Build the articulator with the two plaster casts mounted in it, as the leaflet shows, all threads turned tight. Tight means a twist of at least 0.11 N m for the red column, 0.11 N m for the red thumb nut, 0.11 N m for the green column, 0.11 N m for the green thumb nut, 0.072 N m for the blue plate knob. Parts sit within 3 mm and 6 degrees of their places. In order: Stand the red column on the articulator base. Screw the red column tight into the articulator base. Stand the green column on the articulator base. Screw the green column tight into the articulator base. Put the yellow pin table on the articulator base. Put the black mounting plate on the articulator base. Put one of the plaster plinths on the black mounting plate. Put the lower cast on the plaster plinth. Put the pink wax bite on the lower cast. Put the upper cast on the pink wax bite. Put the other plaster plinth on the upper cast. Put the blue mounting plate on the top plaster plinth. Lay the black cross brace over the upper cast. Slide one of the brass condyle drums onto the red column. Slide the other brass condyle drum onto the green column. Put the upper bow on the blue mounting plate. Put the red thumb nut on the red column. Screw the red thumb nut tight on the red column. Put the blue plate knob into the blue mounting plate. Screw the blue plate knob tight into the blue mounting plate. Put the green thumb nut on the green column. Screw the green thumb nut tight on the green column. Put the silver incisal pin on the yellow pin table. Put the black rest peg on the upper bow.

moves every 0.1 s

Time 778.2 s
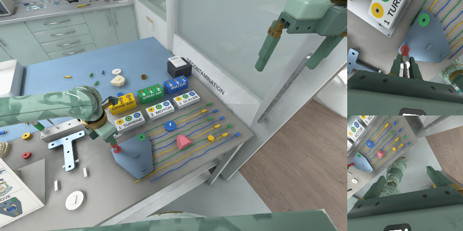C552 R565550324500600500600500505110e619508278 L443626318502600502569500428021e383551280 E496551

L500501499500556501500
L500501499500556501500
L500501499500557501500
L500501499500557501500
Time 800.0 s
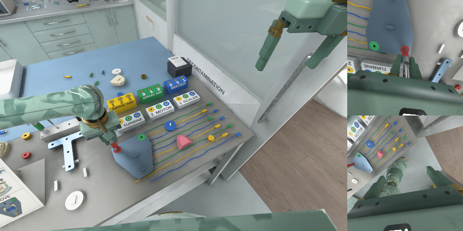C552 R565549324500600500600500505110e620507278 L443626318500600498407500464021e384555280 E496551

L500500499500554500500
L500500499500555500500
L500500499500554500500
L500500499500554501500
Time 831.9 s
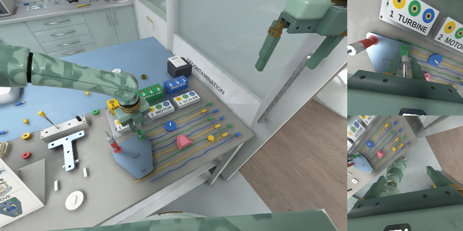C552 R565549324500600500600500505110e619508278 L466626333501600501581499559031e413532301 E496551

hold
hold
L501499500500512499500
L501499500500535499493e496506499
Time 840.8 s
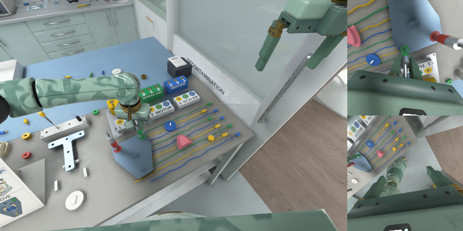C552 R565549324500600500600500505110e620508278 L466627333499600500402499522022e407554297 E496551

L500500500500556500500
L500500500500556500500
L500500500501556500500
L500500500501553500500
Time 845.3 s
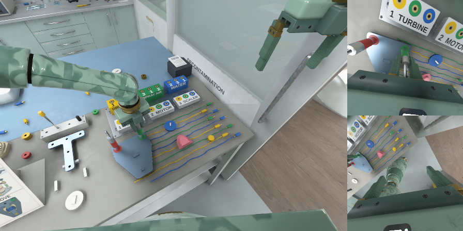C552 R565549324500600500600500505110e620507278 L466627333501600501580499560022e413533301 E496551

L501499500500513500492
L501499500500536500500e497505499
L501499500500551499500
L501499500500556499500
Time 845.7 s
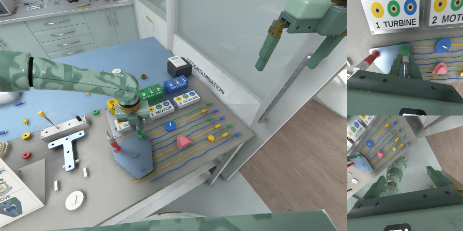C552 R565549324500600500600500505110e620508278 L466627333501600500600499507022e412536301 E496551

L501500500500556499500
L501500500500556499500
L500500500500556499500
L500500500500556499500
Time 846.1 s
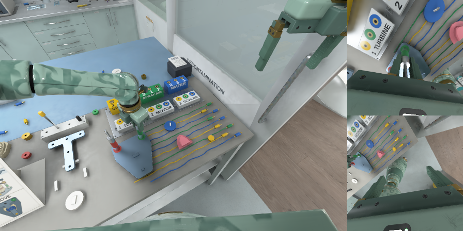C552 R565549324500600500600500505110e620508278 L466627333501600499570499429022e410541300 E496551

L500500499500555499500e498508499
L500500499500556499500
L500500499499557500500
L500500499499556500500
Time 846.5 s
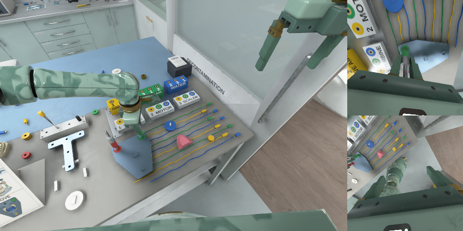C552 R565549324500600500600500505110e620508278 L466627333500600499492499400022e409545299 E496551

L500500499500556499500
L500500500500556500500
L500500500499556500500
L500500500500555500500
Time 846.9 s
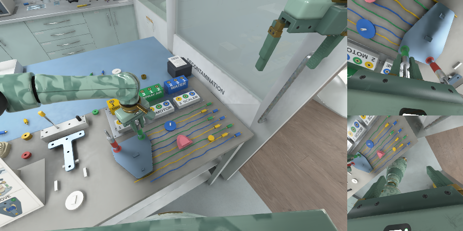C552 R565549324500600500600500505110e620508278 L466627333500600499420499440022e408549298 E496551

L500500500500556500500e500505499
L499500500500557500500
L500500500500556500500
L500500500500556500500
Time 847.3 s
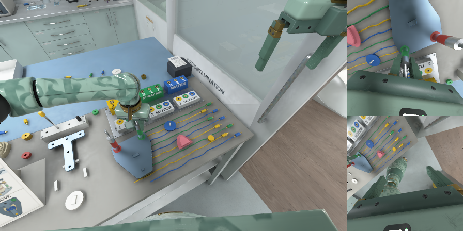C552 R565549324500600500600500506110e619508278 L466627333499600500403499522022e407553297 E496551

L500500500500557500500
L500500500501556500500
L500500500501556500500
L500500500500555500500
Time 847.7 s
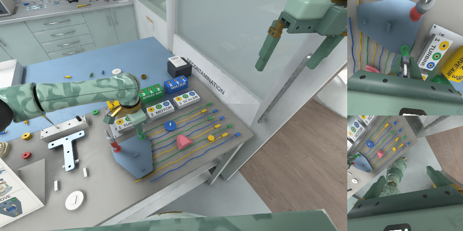C552 R565549324500600500600500505110e620508278 L466627333499600501453499588022e406557296 E496551

L500500500500543500500
L500500500500521500500
hold
hold
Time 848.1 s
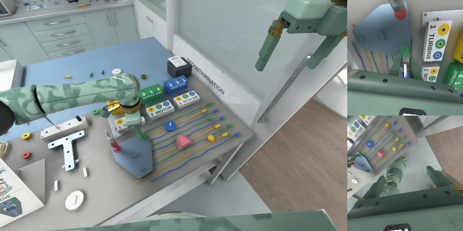C552 R565549324500600500600500505110e619508278 L466627333499600501481499598022e406558296 E496551

L500500500501500500510
hold
L500500499500496500500
L500500499500476500500
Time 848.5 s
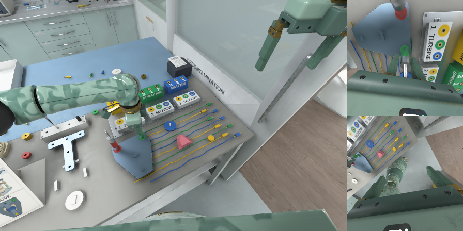C552 R565549324500600500600500505110e619508278 L466627333499600501473499596032e406558295 E496551

L500499499500455500500e501491503
L500499500500447500500
L500499500500445500500
L500499499500445500500
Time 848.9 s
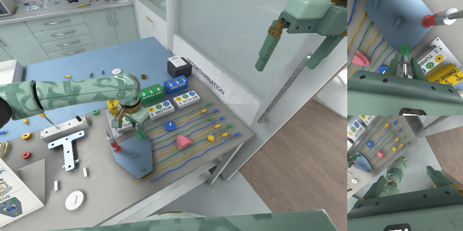C552 R565549324500600500600500505110e619508278 L466627333499600500412499548032e406555297 E496551

L500500499500445500500
L500500500500445500500
L500500500500444500500e502490503
L500499499500444500500
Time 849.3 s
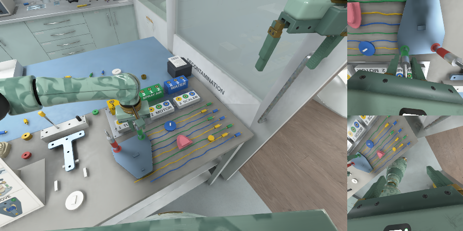C552 R565549324500600500600500505110e619508278 L465627333499600499406499466032e407551298 E496551

L500499499500445500500
L500499499499445500500
L500499500499445500500
L501499500500446500500
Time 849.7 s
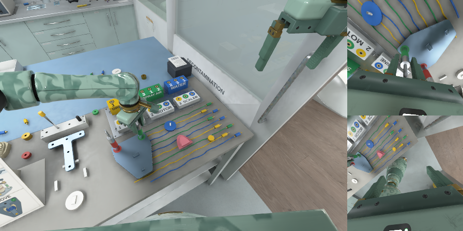C552 R565549324500600500600500505110e620508278 L466627333500600498463498407032e408548299 E496551

L501499500500445500500e503489503
L500500499500445500500
L500500500500445500500
L500499500500445500500
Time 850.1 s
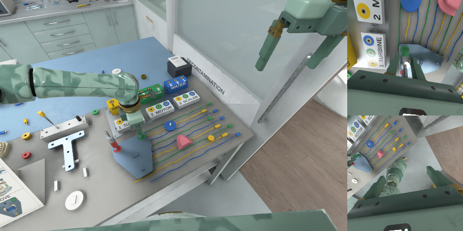C552 R565549324500600500600500505110e619508278 L466627333501600499545499411032e409544299 E496551

L500499500499446500500
L500499499499445500500
L500499500500445500500e504486502
L500500500500445500500
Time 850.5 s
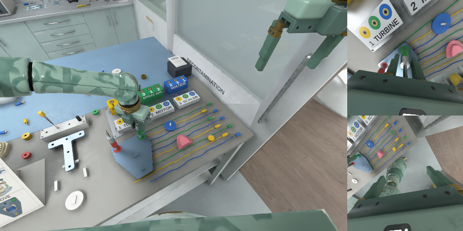C552 R565549324500600500600500505110e619508278 L466627333502600500597498474032e410539300 E496551

L500500500500445500500
L500499500500445500500
L500499500500449500500
L500499499500468500500
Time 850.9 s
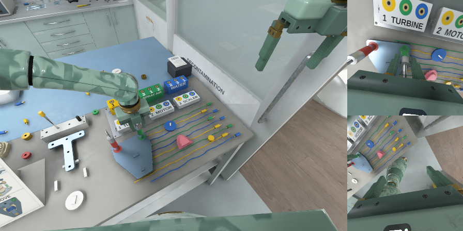C552 R565549324500600500600500505110e619508278 L466627333501600501587499549032e412535301 E496551

hold
hold
L500500500
L500500500500500500485
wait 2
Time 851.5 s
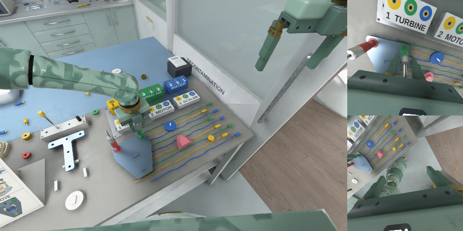C552 R565549324500600500600500505110e619508278 L466627333501600501585499552032e413534301 E496551

hold
hold
hold
hold
hold
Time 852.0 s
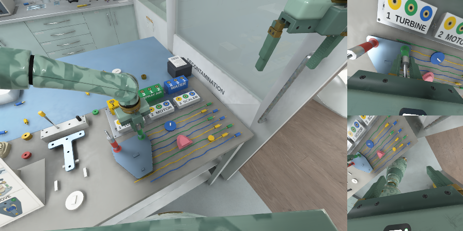C552 R565549324500600500600500505110e620508278 L466627333501600500585499552021e413534301 E496551

L501499500500504499493
L501500500500525499500
L501500500501547499500
L500500500501556499504
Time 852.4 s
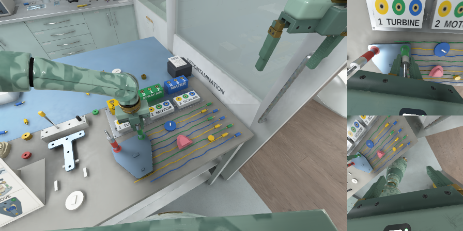C552 R565549324500600500600500505110e620508278 L466627333501600499598499518021e412537301 E496551

L500500500501557499500e493509497
L501500500501559499500
L500500499500559499500
L500500499500558499500
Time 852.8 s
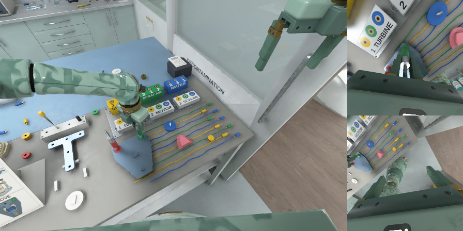C552 R565549324500600500600500505110e619508278 L466627333500600499576500435022e410541300 E496551

L500500500499557498500
L500500499499558499500
L500500499500559499500
L500500499499559499500
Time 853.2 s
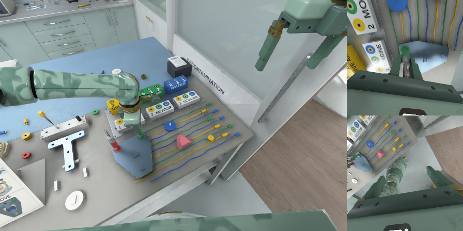C552 R565549324500600500600500505110e619508278 L466627333500600500498500400021e408546299 E496551

L499501499499558500500e500507499
L500501499499559500500
L500501499499558500500
L500500499499559501500
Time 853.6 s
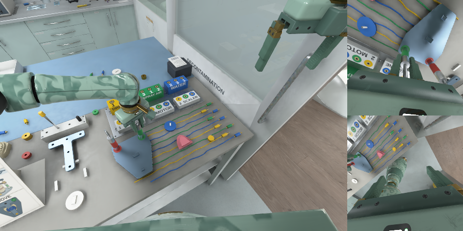C552 R565550324500600500600500505110e619508278 L466627333500600500422500438022e407550298 E496551

L500500499499559501500
L500500499499558501500
L499501498500557501500
L499501499500558501500
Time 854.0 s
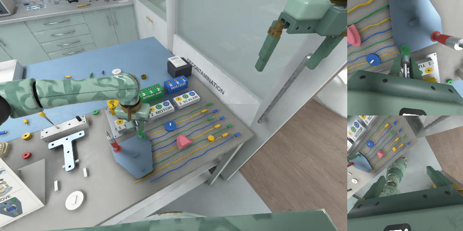C552 R565550324500600500600500505110e619508278 L466627333500600500402500522022e406554297 E496551

L499501499500559501500
L499500500500559501500e500505499
L500500500500554501500
L500500500501533501500
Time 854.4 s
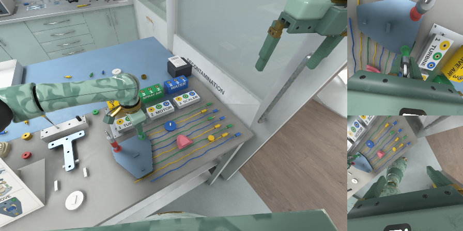C552 R565549324500600500600500505110e620508278 L466627333500600500453500588021e406557296 E496551

L500500500501512500500
hold
hold
L499500499500501501490
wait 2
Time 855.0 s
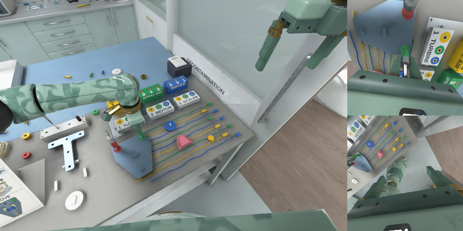C552 R565549324500600500600500505110e619508278 L466627333500600501463499593021e406557296 E496551

L500500500500505500500
L500500500500510500500
L500500500501512500500
L500500500501511500500
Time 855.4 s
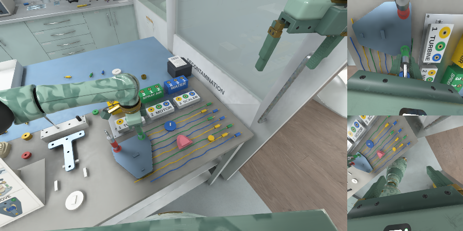C552 R565549324500600500600500505110e620508278 L466627333500600501475499597022e406558295 E496551

L500500499500507501500
hold
hold
L500500500501501500510
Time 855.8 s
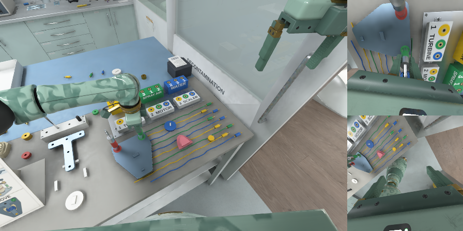C552 R565549324500600500600500505110e620508278 L466627333500600500479499598022e406558295 E496551

hold
hold
hold
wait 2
R498507500500500500460 L500493499
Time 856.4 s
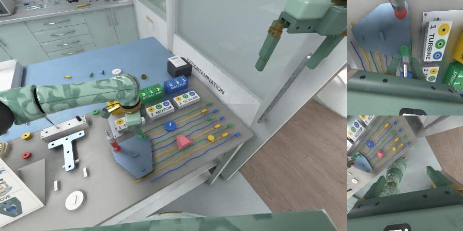C552 R565550324500600501600500505110e620508278 L466627333500600501480499598032e406558295 E496551

R495517501500500500460 L500484499
R491532503500500500460 L500472500
R488544504500501500469 L500462500
R487550505500503500500 L500461500
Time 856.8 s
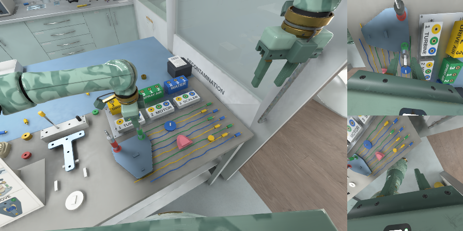C552 R561566325500600500600500504050e619513282 L466614333500600502480498598032e404551296 E496551

R485553505500506500500 L500464500
R485553505501513501500 L500474500
R485553505501519501500 L500485500
R485554505500522500500 L500493499
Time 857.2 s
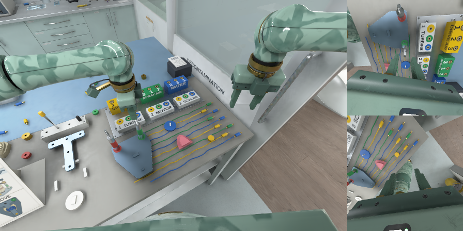C552 R554590328500600500598500483050e615522290 L466604333500600501480498598032e403544297 E496551

R485554505500523500500
R485554505501523500500
R486554505501521500500
R486554506501515500500
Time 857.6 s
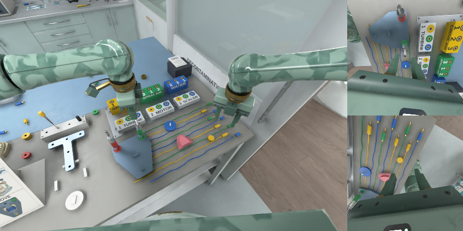C552 R548614331501600499588499453050e608532298 L466604333500600501480499598032e404544297 E496551

R486553506501509501500
R488549504501505501500
R491542503
R495529502
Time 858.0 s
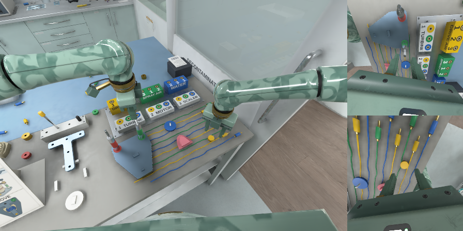C552 R543634332500600500585500447050e600545303 L466604333500600501480499598032e404544297 E496551

R499518500
R500508500
hold
hold
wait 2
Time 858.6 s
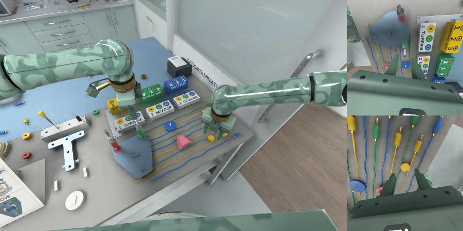C552 R543637333500600500585500447050e599548303 L466604333500600501480499598032e404544297 E496551

R502505501
R503511502
R502517502
R501520502
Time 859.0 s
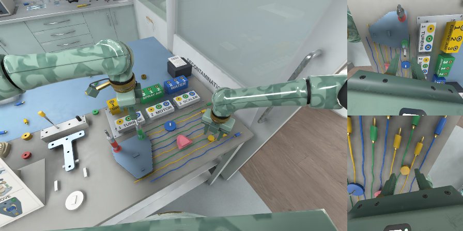C552 R543642333500600500585500447050e598551303 L466604333500600501480499598032e404544297 E496551

R500517500
R500510499
R500504500500500500500
hold
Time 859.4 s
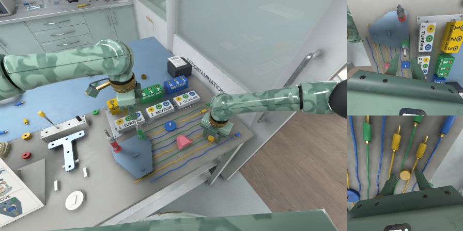C552 R544647334500600500585500447050e597554303 L466604333500600501480499598032e404544297 E496551

hold
R500500499500500500471
hold
hold
